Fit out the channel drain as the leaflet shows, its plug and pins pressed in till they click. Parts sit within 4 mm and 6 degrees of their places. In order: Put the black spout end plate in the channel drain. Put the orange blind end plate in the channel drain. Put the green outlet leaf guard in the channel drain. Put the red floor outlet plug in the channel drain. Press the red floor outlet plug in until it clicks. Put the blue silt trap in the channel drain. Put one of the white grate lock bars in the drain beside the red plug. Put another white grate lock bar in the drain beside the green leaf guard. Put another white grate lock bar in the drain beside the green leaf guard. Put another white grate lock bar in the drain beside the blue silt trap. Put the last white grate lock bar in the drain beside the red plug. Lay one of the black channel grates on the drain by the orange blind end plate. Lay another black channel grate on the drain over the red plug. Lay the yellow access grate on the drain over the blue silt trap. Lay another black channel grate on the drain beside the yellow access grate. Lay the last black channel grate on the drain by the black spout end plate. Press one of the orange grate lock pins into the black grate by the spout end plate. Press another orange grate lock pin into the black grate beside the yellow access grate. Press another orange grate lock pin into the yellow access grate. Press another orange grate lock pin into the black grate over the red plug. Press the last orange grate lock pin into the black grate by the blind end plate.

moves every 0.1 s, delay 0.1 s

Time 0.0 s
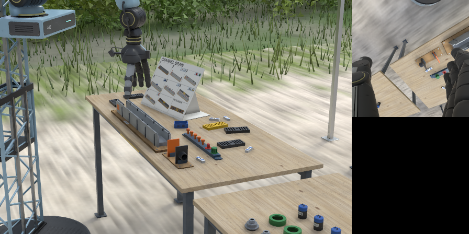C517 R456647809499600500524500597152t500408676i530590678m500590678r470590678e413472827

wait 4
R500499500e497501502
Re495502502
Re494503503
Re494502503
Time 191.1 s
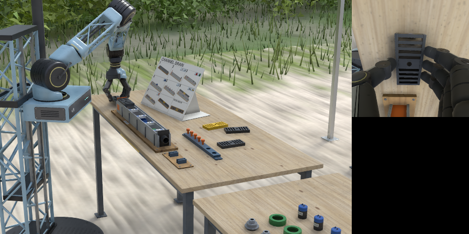C517 R411720999503600501592497539051t500460676i530534678m500534678r470534678e430587958

R514453457
R518464445
R521476437499500502500e509464445
R522483434e509469444
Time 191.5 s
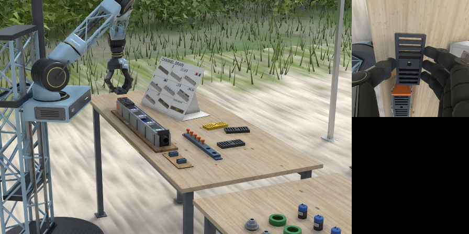C517 R417705999503600502592497539051t500460676i530534678m500534678r470534678e432573944

R523488433e508473445
R523490432499501501500e504474446
R524492432e502476446
R525494432e499479447
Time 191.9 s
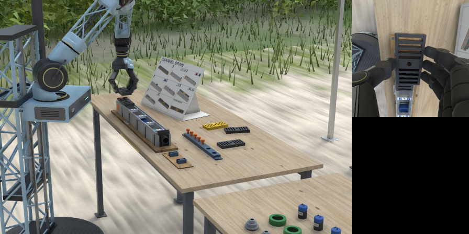C517 R426701999501600501592498538051t500460676i530534678m500534678r470534678e434561921

R524495433498500501500
R524497434
R523501435e496487453
R521507440499500501500e499492458
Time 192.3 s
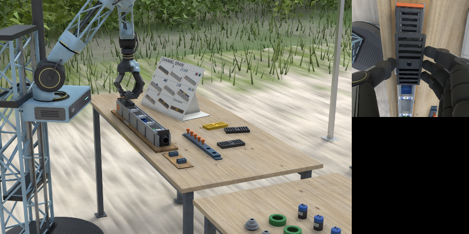C517 R436699984501600501592499538051t500460676i530534678m500534678r470534678e432552900

R515514457
R508518477
R503514492
hold
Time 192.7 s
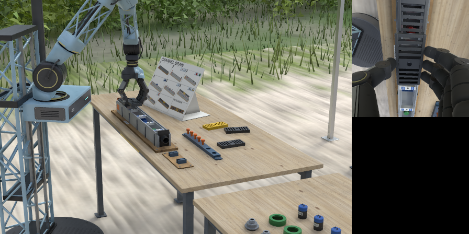C517 R441705969500600500592500539051t500460676i530534678m500534678r470534678e433551889

hold
hold
R500500500
R500501500500501501500
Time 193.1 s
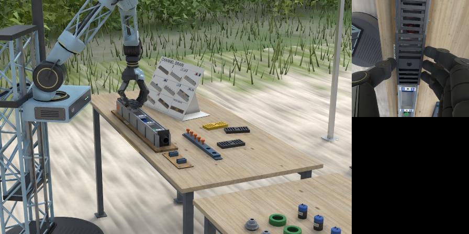C517 R441705969500600500592500539051t500460676i530534678m500534678r470534678e433551889

R499502501499501501500
R499504501499501502500
R499505501
R500505500
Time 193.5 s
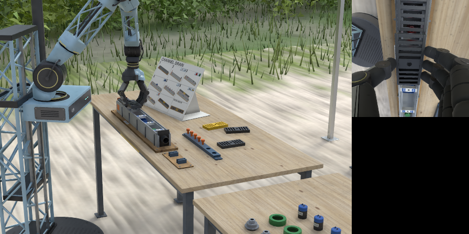C517 R441707969498600499593503537051t500460676i530534678m500534678r470534678e435553890

R501505500
R500505501
R500505500
R500504500
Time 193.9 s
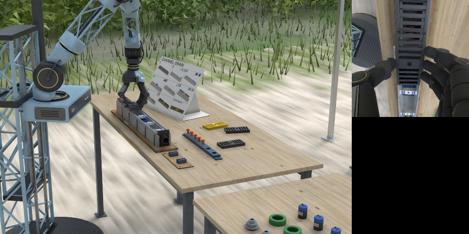C517 R441709969498600499593503537051t500460676i530534678m500534678r470534678e436554891

R500503500
R501502500
R501501501
R501500501
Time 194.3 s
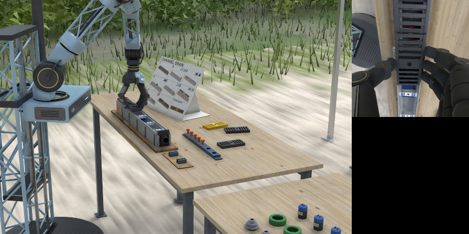C517 R442710969498600499593503537051t500460676i530534678m500534678r470534678e437555892

R500501501501500498500
R499501500501500497500
R498501500501500496500
R498500499501500497500
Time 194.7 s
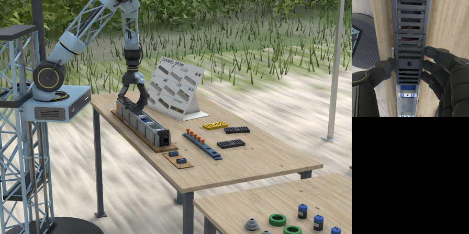C517 R441710969501600500593499537051t500460676i530534678m500534678r470534678e435553894

R499500499
hold
hold
hold
Rt500508498i500496499m500496499r500496499
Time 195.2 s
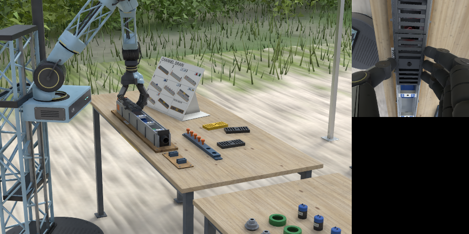C517 R441711969502600501593498537051t500460676i530534678m500534678r470534678e434552894

Rt500499500i500499500m500499500r500499500
Ri500501500m500501500r500501500
hold
Rt500499500i500501500m500501500r500501500
R500498500i500501500m500501500r500501500
R501488500500502500500t500495500i500506500m500506500r500506500
R506478498500505500500t500492500i500510500m500510500r500510500e491491485
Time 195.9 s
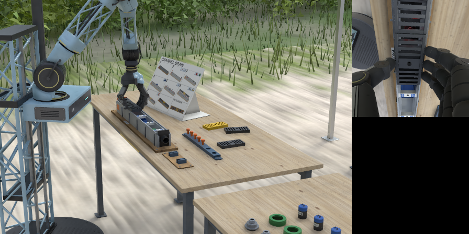C517 R441710969502600501593498537055t500457676i530535678m500536678r470536678e434552894

R525475494500511500500t500490500i500513500m500512500r500512500
R545480490500517500500t500492500i500511500m500510500r500510500
R561488488500522501500e509505484
R566495486500524500500t500498500e516511487
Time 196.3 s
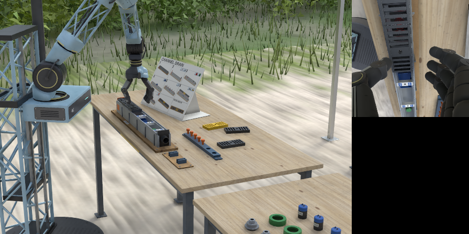C517 R450702967503600500597497524075t500449676i530547678m500547678r470547678e431550888

R569500485500525500500m500502500e519515491
R569502485500525499500e519516495
R569503486500525499500e520518497
R569505486500524499500e522520499
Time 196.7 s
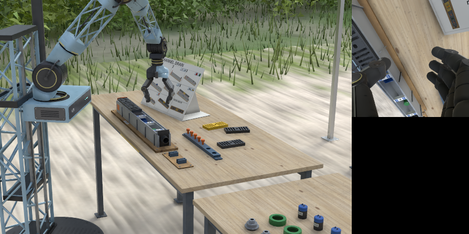C517 R481701961502600499599498486080t500447676i530550678m500550678r470550678e441557883

R569507486500524499500e523522501
R568508486500525499500e523524503
R568510486500525499500e524527505
R568512486500525499500e525530507
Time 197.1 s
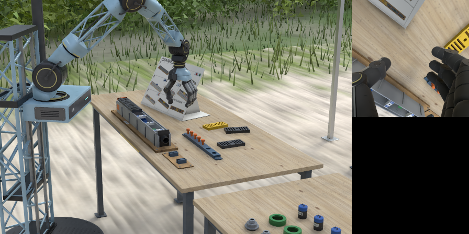C517 R505703957501600499590498457080t500447676i530550678m500550678r470550678e448564883

R567515487500524499500e526533508
R565520487500524499500e527537510
R559528488500523498500e527540512
R550534490500522498500e525541513
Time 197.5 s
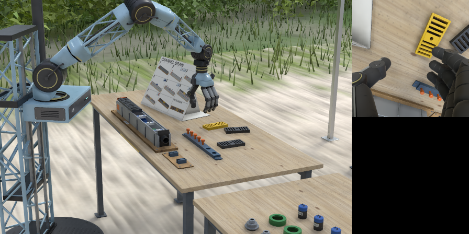C517 R532709951500600498570499429080t500447676i530550678m500550678r470550678e459578886

R532535494500517498500e519533511
R515531497500511499500
R503519500
hold
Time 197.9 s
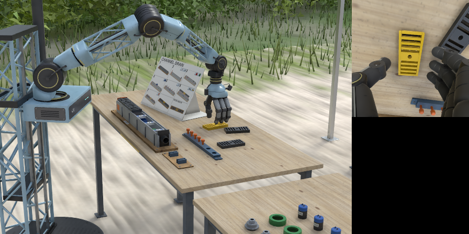C517 R546722948500600498551498414080t500447676i530551678m500550678r470550678e467592889

hold
R499499501500500499500
R500500501
hold
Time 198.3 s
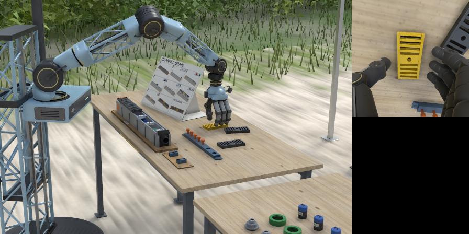C517 R546724948501600498550498413080t500447676i530551678m500550678r470550678e468593890

R500502500t500503500i500497500m500497500r500497500
R499507501499500500500t500505500i500495500m500495500r500495500
R499511501
R499512501t500505500i500495500m500495500r500495500
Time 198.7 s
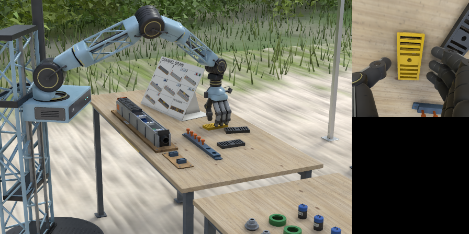C517 R546725948501600498550497413076t500449676i530549678m500548678r470548678e468593891

R499509500500501499500t500505500i500495500m500495500r500495500
R499506500t500505500i500495500m500495500r500495500
R499504500t500505500i500495500m500495500r500495500
Rt500505500i500495500m500495500r500495500
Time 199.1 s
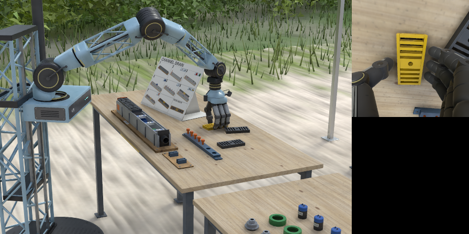C517 R546729949502600497549497413064t500455676i530542678m500542678r470542678e469595892

Rt500505500i500495500m500495500r500495500
Rt500505500i500495500m500495500r500495500
Rt500505500i500495500m500495500r500495500
Rt500506500i500495500m500495500r500495500
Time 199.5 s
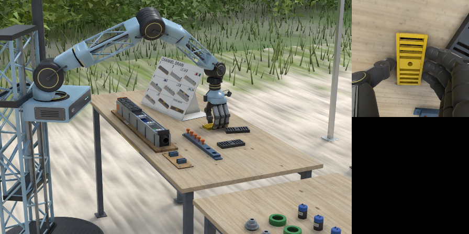C517 R546729949502600498549497413055t500458676i530537678m500537678r470536678e469595892

Rt500501500i500494500m500495500r500495500
Rt500503499i500499499m500499499r500499499
Rt500509498i500497499m500497499r500497499
Rt500516496i500495498m500495498r500494498
Rt500517496i500493498m500493498
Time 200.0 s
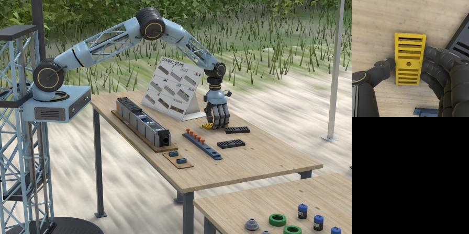C517 R546730949502600498549497413052t500458676i530534678m500534678r470534678e469595892

Rr500492499
Rt500515497i500492499
Rm500493499
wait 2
R499487500500496500500
R494473499500491500500
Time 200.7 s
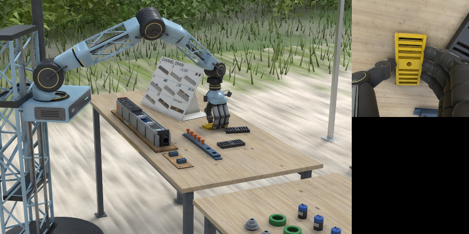C517 R546729949501600497550497414051t500460675i530534678m500534678r470534678e468595892

R480458498500483500500e484467483
R463455497500478500500e477458477
R449460497500474500500
R439468496500473501500
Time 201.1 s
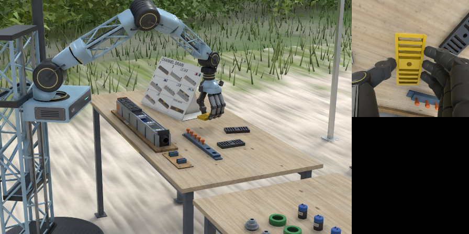C517 R534712948503600498572497431051t500460675i530534678m500534678r470534678e460579884

R434475496500472502500e469459477
R432480495500472502500e470463476
R432484495501472502500e470467478
R431486495500473502500e470469481
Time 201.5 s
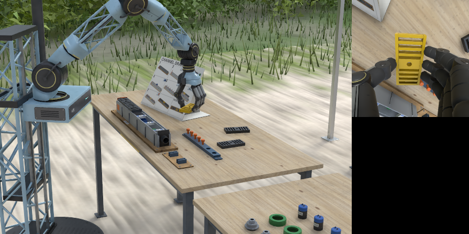C517 R510704946503600499591497459051t500460675i530534678m500534678r470534678e450566878

R430488495500473502500e470473483
R430490495500473502500e470475485
R430493495500472502500e471477487
R430495495500472502500e473480489
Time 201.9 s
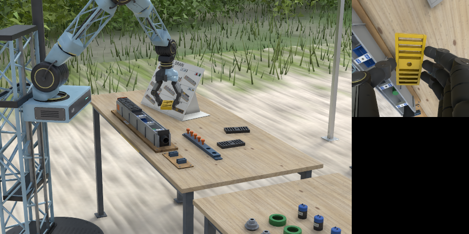C517 R479700943502600500600498501051t500460675i530534678m500534678r470534678e434551870

R432499495500473502500e477483491
R437504495500476502500e482489495
R456513497500482502500e496498500
R475519499500488502500e508506503
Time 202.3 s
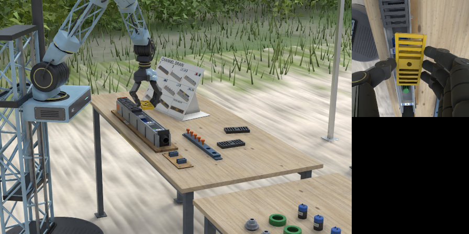C517 R455701941501600501594499533051t500460675i530534678m500534678r470534678e426546869

R491515500e511507503
R497506500500498501500e506504501
Re502501499
hold
